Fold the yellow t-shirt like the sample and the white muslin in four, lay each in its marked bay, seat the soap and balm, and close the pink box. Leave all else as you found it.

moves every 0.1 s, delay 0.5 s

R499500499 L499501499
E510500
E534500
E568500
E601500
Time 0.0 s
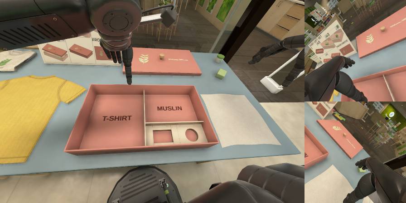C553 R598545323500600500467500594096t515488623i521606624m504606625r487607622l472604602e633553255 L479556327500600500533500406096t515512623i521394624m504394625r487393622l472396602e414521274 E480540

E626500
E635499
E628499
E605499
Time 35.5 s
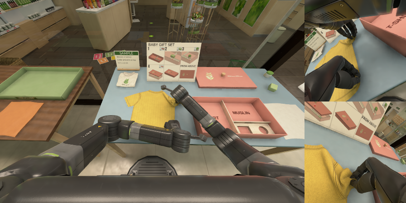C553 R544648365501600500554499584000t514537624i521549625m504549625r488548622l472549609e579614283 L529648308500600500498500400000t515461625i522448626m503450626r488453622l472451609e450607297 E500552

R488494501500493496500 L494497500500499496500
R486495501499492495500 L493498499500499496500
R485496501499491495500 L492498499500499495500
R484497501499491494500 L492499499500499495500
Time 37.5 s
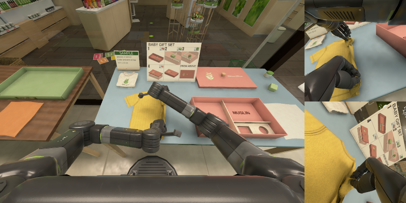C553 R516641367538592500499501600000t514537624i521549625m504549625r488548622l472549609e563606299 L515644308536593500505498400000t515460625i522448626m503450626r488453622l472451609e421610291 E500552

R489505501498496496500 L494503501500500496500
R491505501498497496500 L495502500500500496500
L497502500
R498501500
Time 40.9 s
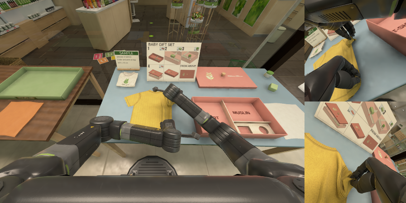C553 R536644366512599500540495591000t514537624i521549625m504549625r488548622l472549609e576612288 L525646308510599500501500400000t515461625i522448626m503450626r488453622l472451609e443608297 E500552

L501502500
R500501500
hold
hold
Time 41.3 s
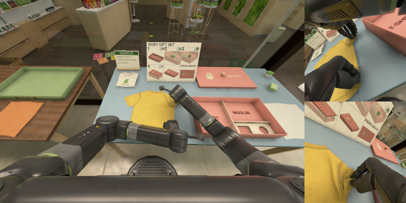C553 R543648365503600500551498586000t514537624i521549625m504549625r488548622l472549609e580613284 L528648308502600500499500400000t515461625i522448626m503450626r488453622l472451609e449608297 E500552

hold
hold
hold
R500502500 L500502499
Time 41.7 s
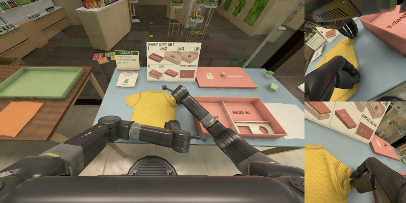C553 R545649365500600500554500584000t514537624i521549625m504549625r488548622l472549609e581614283 L529648308500600500499500400000t515461625i522448626m503450626r488453622l472451609e451608297 E500552

R500503500 L500503499
L500504500
R499503500 L499503500
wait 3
Rt504527489i499485494m500496497r499502500l499502500 Lt504471486i497518492m501506496r499497500l500498500
Rt502509496i500505501m499508500r499510501l498511501 Lt502491495i499501498m500493499r499486502l498488502
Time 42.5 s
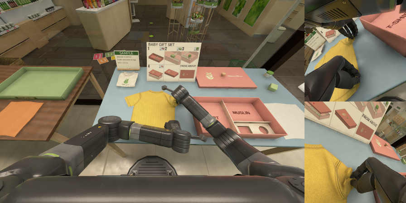C553 R545649365500600500554500584000t514537624i521549625m504549625r488548622l472549609e580614283 L529649308500600500499500400000t515461625i522448626m503450626r488453622l472451609e451608297 E500552

R500502500t502487500i501518501m499523502r499523502l498524501 Lt500514499i499483500m500481501r499476502l499476501
Rt502479501i503525500m500526501r500522500l501526500 Lt500524500i499478500m501479500r500478500l501478500
Rt501475501i502524498m501521499r501520499 Lt500526500i499480499m501483499r501481499l502483498
Rt500487500i501518497m501515498r501510498l502508499 Lt500513500i500488499m501484498r501490498l502492499
Rt500497500i500508499m501509499l501503499 L500501500m500492500l501495499
